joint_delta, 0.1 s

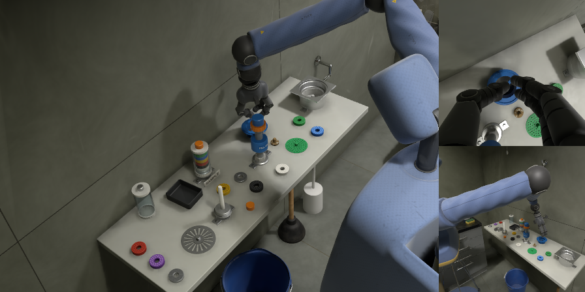R joints 111 22 -119 95 -74 -1 -93, 872 -148 92, 25 -21 -95, -29 -95 13, 5, tips 0 -16 176, 15 6 175, -15 17 178. Torso joints 622. Camera -413 713 1350, 65 -35 -67, -55 -83 -10

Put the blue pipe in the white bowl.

R496495500501500494508500i500500500m500500500
